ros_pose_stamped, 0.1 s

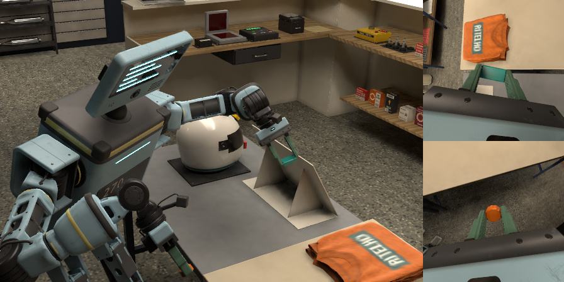R 537 -315 364, 61 6 -79, 63 -65 43, 30. L 531 327 367, 61 -5 -79, -62 -65 -44, 47. Base. Camera 1070 -1137 1139, -45 79 -42, 87 49 0
right_pose: {position: {x: 0.5372, y: -0.3153, z: 0.3636}, orientation: {x: 0.856, y: 0.405, z: 0.303, w: 0.107}}
right_gripper: {position: 0.0301}
left_pose: {position: {x: 0.5307, y: 0.3268, z: 0.3667}, orientation: {x: -0.856, y: 0.402, z: -0.305, w: 0.112}}
left_gripper: {position: 0.0471}
base: {forward: 0.0000, left: 0.0000, turn_left: 0.000}

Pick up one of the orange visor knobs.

right_pose: {position: {x: 0.5362, y: -0.3148, z: 0.3643}, orientation: {x: 0.856, y: 0.405, z: 0.303, w: 0.108}}
right_gripper: {position: 0.0171}
left_pose: {position: {x: 0.4985, y: 0.3609, z: 0.3688}, orientation: {x: -0.856, y: 0.402, z: -0.305, w: 0.111}}
left_gripper: {position: 0.0331}
base: {forward: -0.0001, left: 0.0001, turn_left: 0.000}
